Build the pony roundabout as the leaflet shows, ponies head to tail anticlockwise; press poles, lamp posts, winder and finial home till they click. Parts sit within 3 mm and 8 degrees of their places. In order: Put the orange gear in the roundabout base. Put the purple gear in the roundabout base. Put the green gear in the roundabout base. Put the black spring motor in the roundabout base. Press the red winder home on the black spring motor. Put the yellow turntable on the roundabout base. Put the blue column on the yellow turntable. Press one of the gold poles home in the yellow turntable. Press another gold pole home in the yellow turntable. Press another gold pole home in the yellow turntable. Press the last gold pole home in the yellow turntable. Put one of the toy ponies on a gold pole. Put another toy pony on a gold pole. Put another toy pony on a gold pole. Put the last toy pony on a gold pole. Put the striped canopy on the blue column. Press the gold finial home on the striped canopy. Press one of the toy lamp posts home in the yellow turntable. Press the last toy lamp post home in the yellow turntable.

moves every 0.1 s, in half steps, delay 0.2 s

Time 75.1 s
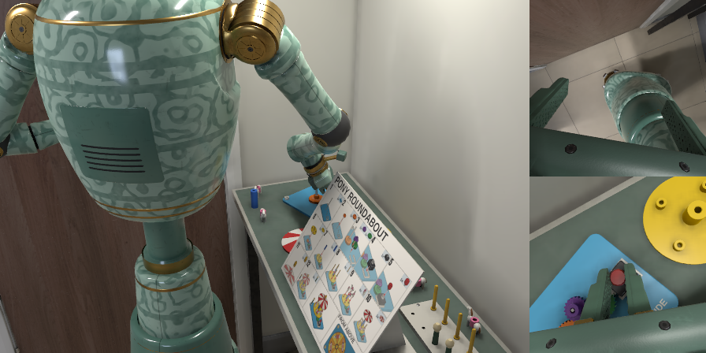C528 R544708598554584500500501400017e528622538 L391677589507598521595500468110e325625540

R501506497501500502500
R500506496502500504510
R500506496499500503507
hold
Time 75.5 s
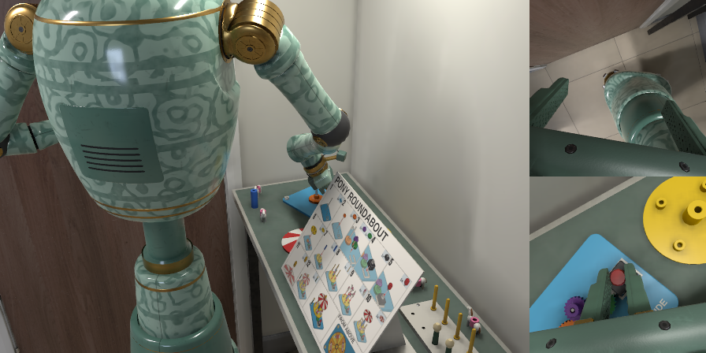C528 R544708598554584501500501400017e528622538 L391677589507598521595500468110e325625540

hold
R498498501
hold
hold
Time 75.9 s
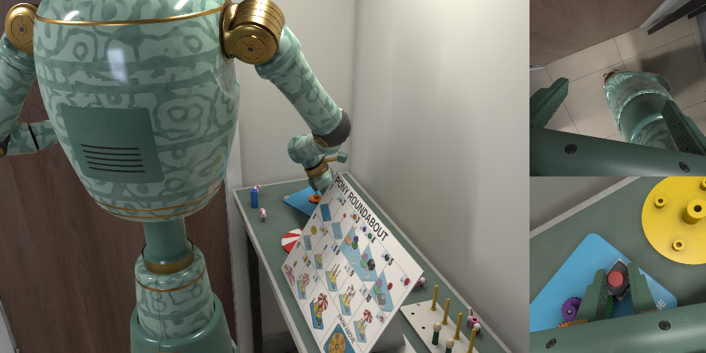C528 R544709597553585500500501400024e528622538 L391677589507598521595500468110e325625540

hold
R497494499
R493484499
R484466498
R479452496
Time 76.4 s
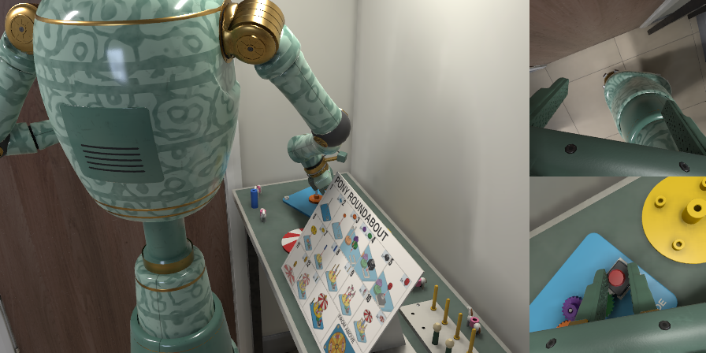C528 R544708597553585501500501400024e528622538 L391677589507598521595500468110e325625540

R489456481499508494500
R505470461498520486520
R524494440496530480500
R539516424497536477514
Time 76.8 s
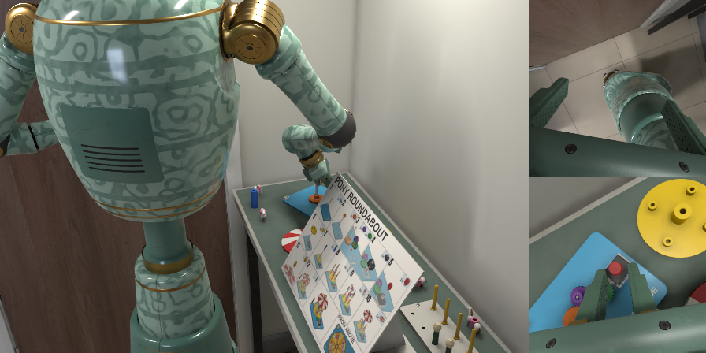C528 R540700595554584499497501400024e531622534 L391677589507598521595500468110e325625540

R546532419497536477500
R541542423494532481500
R530536443494522485500
R518522466496512491500
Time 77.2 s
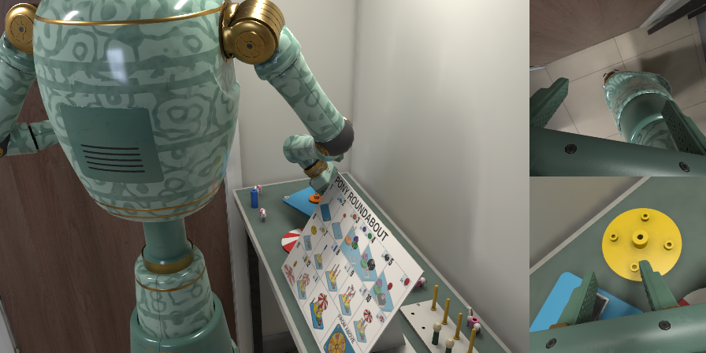C528 R548702580564575483473501404049e529625529 L391677589507598521595500468110e325625540

R506510484498506496500
R502502495
hold
hold
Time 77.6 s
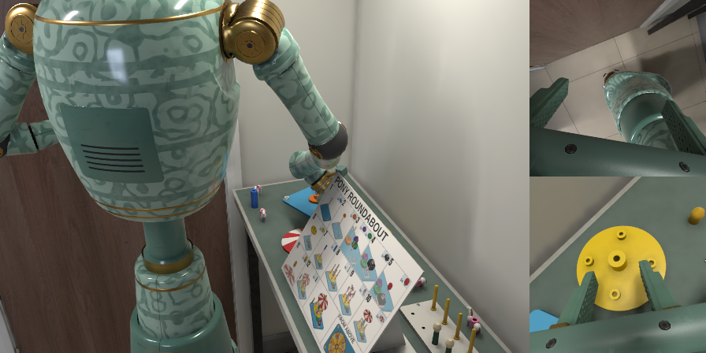C528 R552708571567569472462500408049e526627529 L391677589507598521595500468110e325625540

Re509492507
Re521482517
Re524478525
Re523476527
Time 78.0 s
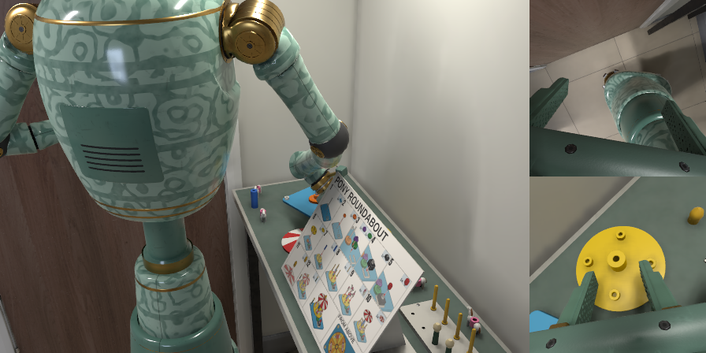C528 R552708572567569472462500408049e526626530 L391677589507598521595500468110e325625540

Re522474530
Re520474531
Re516474532
Re512474534
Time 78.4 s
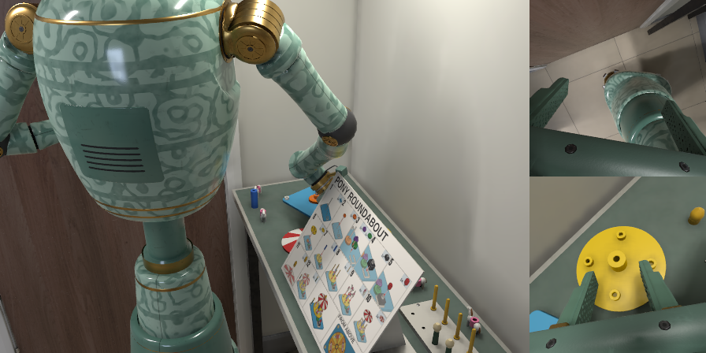C528 R552708571567569473462500408049e531621536 L391677589507598521595500468110e325625540

Re508474534
R500500500500500500500e506476534
Re504476535
R498498501e501476537
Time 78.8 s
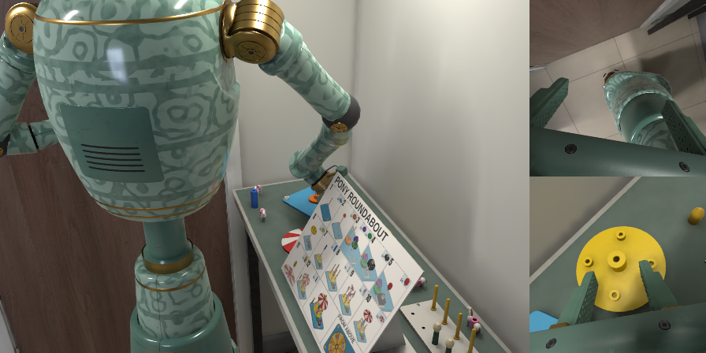C528 R552708571567569473462500408049e534615543 L391677589507598521595500468110e325625540

Re498482527
hold
R500500500
hold
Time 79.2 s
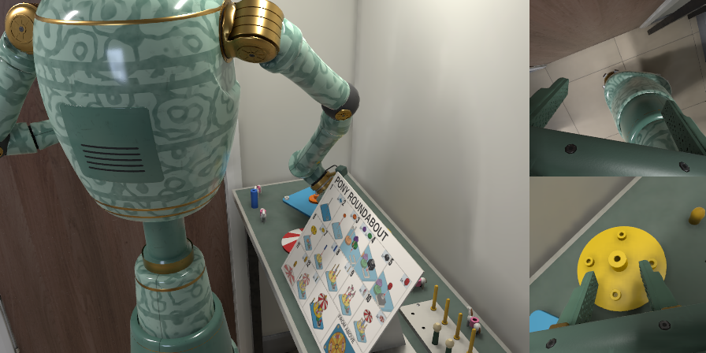C528 R552708572567569473462500408049e535610550 L391677589507598521595500468110e325625540

hold
R506504498500500500497
R513510494500500500489
R522520491
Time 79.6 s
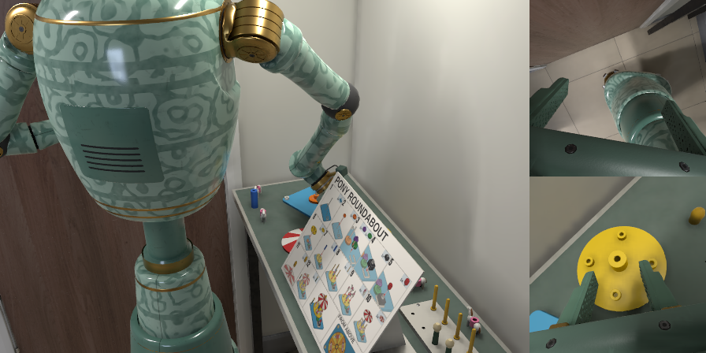C528 R553708572567569473462500408049e535610550 L391677589507598521595500468110e325625540

R529528487499500498496
R529528487
R524522490
R513514494
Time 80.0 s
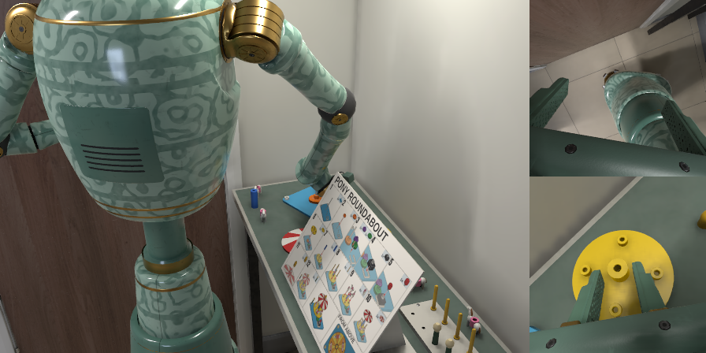C528 R558713569568568472462500408034e533613549 L391677589507598521595500468110e325625540

R507506497
hold
hold
R500500500500500500479
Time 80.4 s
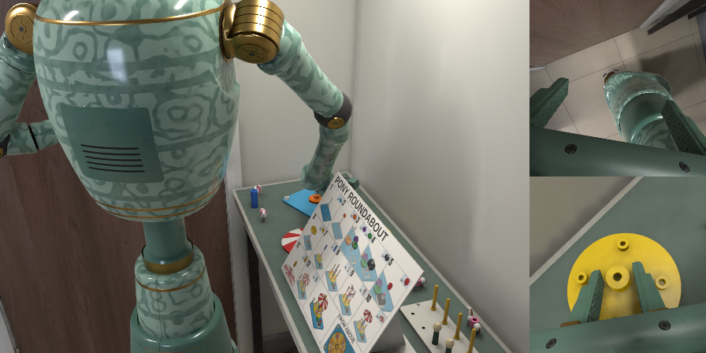C528 R561716568568568472462500408034e530615549 L391677589507598521595500468110e325625540

hold
hold
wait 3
R499494498
R497484499
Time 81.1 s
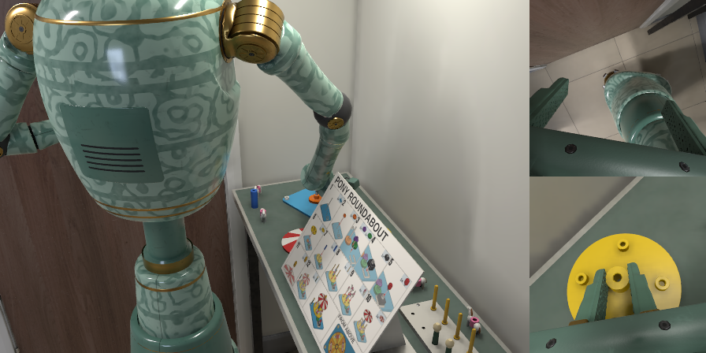C528 R561716568568568472462500408024e530615549 L391677589507598521595500468110e325625540

R498462505
R492442512500496500500
R480426530500492500500
R467420549499488498500e528454519
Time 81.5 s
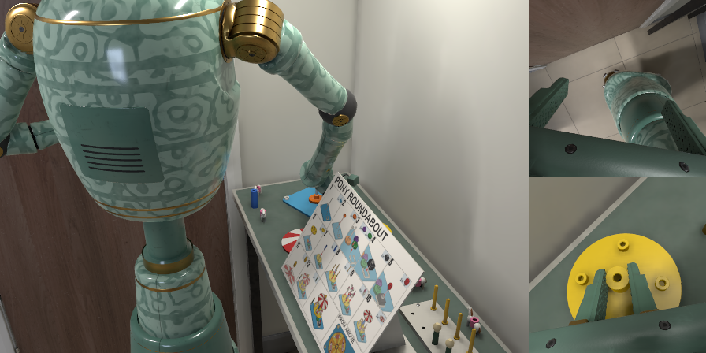C528 R560712569568568472462500407024e534612548 L391677589507598521595500468110e325625540

R457420562499484498500e514458529
R453420568499482498500
R453418568499480498500
R455418567499478498500
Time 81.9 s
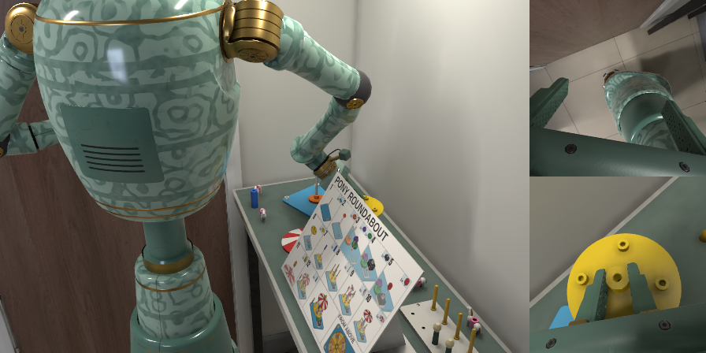C528 R554695578570568479471501404024e542602551 L391677589507598521595500468110e325625540

R455420567500476500500
R453426568500472500500
R449442574500472500500
R446462582500472500500
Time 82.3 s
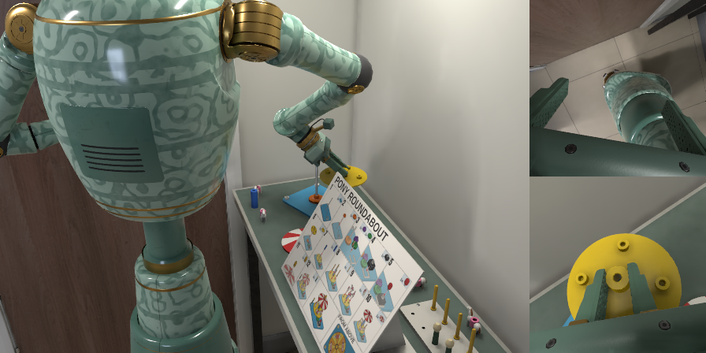C528 R544678593573568491487501401024e543595556 L391677589507598521595500468110e325625540

R447482584500476500500
R452500580500480500500
R466516554500486500500
R483528527502492499500
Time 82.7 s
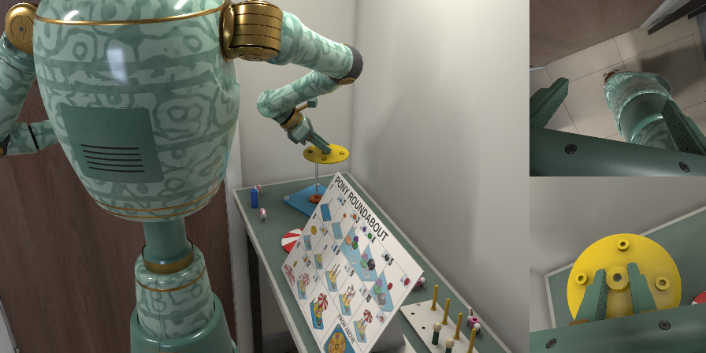C528 R533669610573568506508500400024e537593564 L391677589507598521595500468110e325625540

R493524509
R498514501
hold
R500502500
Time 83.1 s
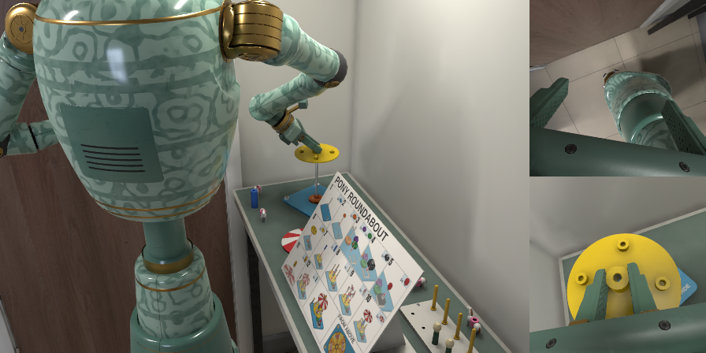C528 R528673618573568511514500401024e529596568 L391677589507598521595500468110e325625540

hold
hold
hold
R499500498
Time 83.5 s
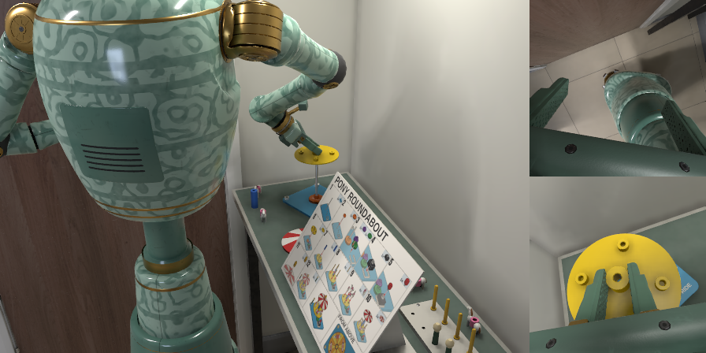C528 R528674618573568511515501401024e529596568 L391677589507598521595500468110e325625540

R498504496
R500506496
R501506497499500503500
R500508500
R500508500500502500500
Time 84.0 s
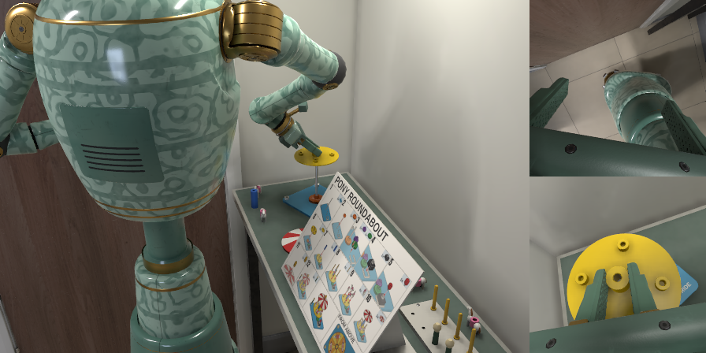C528 R528675618573568511515500401024e529597568 L391677589507598521595500468110e325625540

R499508498
R498508496
hold
hold
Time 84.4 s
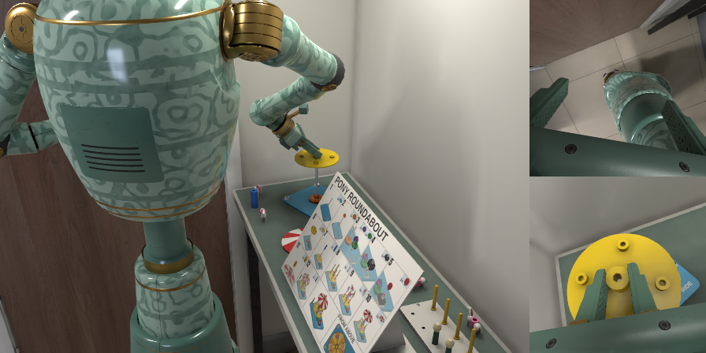C528 R528677618572568510514501401024e528598568 L391677589507598521595500468110e325625540

R499500498
hold
R499500498
R499506498
R499516498
R499532498
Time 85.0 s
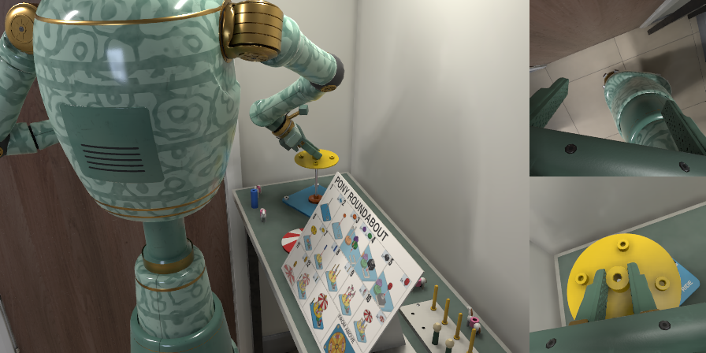C528 R528678618572568510514501401024e528598568 L391677589507598521595500468110e325625540

R499546498
R499552498
R499554498e464524502
R500556500500498500500
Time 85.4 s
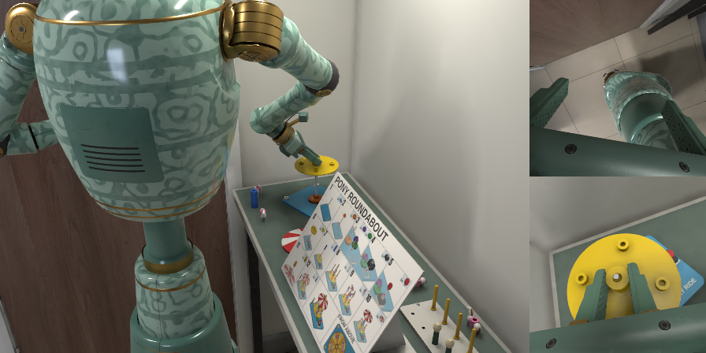C528 R528685618572568510514500401024e524602568 L391677589507598521595500468110e325625540

R500554500
R498554501
R500554500
R499546498
